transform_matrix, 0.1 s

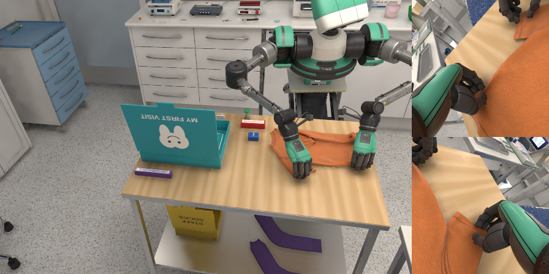R 659 -177 816, 1 1 -100, 88 48 1, 15, tips 16 34 123, 21 63 124, 4 66 124, -12 62 122, -28 65 110. L 611 36 813, -1 1 -100, -94 34 1, 7, tips 16 -40 121, 21 -60 123, 4 -64 124, -13 -62 122, -28 -64 109. Base. Camera 1619 -419 1739, -78 -9 -62, -7 100 -6
right matrix: -0.477 0.879 0.007 0.659 0.879 0.477 0.009 -0.177 0.005 0.011 -1.000 0.816; gripper: 0.015; thumb: 0.016 0.034 0.123; index: 0.021 0.063 0.124; middle: 0.004 0.066 0.124; ring: -0.012 0.062 0.122; little: -0.028 0.065 0.110
left matrix: -0.341 -0.940 -0.006 0.611 -0.940 0.341 0.008 0.036 -0.006 0.009 -1.000 0.813; gripper: 0.007; thumb: 0.016 -0.040 0.121; index: 0.021 -0.060 0.123; middle: 0.004 -0.064 0.124; ring: -0.013 -0.062 0.122; little: -0.028 -0.064 0.109
base: 0.000 0.000 0.000

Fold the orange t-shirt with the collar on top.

right matrix: -0.477 0.879 0.007 0.657 0.879 0.477 0.010 -0.178 0.005 0.011 -1.000 0.817; gripper: 0.004; thumb: 0.016 0.041 0.120; index: 0.021 0.059 0.123; middle: 0.004 0.063 0.124; ring: -0.012 0.061 0.122; little: -0.028 0.063 0.110
left matrix: -0.342 -0.940 -0.008 0.608 -0.940 0.342 0.010 0.036 -0.007 0.011 -1.000 0.812; gripper: 0.003; thumb: 0.016 -0.042 0.121; index: 0.021 -0.058 0.124; middle: 0.004 -0.062 0.124; ring: -0.013 -0.060 0.122; little: -0.028 -0.062 0.109
